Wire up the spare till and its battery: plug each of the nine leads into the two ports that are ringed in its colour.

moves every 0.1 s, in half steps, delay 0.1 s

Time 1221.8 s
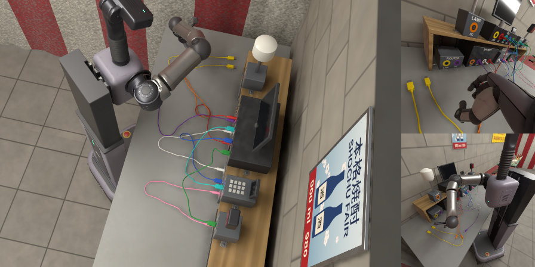C565 R532922548541589520542501409015t514520591i514559591m505537562r491534555e526848501

R421512476500396497500
R422528475500380497500
R435550478502372499500
R451574484502368499500
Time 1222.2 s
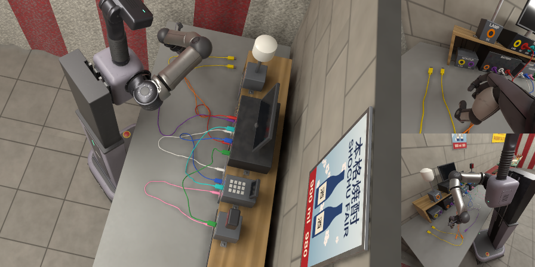C565 R522924546529588538580500440015t514520591i514559591m505537562r491534555e527842499

R462588488500374500500
R469586488500398500500
R473576490500428500500
R481552494501460502500
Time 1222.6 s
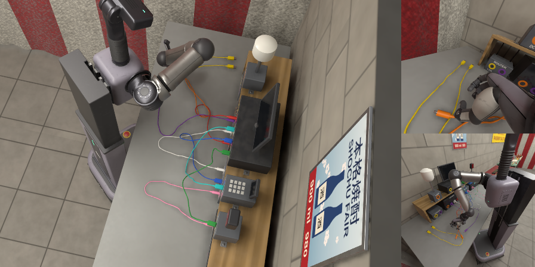C565 R514936545500588548600499502015t514520591i514559591m505537562r491534555e529842496

hold
R496510501500492500500
R497502500
hold
